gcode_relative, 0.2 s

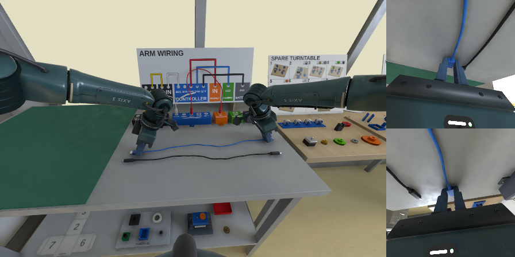R 540 -324 15, 3 -47 -88, 100 8 0, 16. L 491 174 15, -5 47 -88, -99 -11 0, 16. Base. Camera 115 -4 377, 81 -4 -58, -5 -100 0

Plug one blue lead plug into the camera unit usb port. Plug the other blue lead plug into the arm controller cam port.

T1 G91 G1 X-0.1 Y0.5 Z2.5 A0.2 B-0.2 C0.0 S0.0
T2 G91 G1 X0.2 Y-0.8 Z3.4 A-0.2 B-0.2 C0.3 S0.0
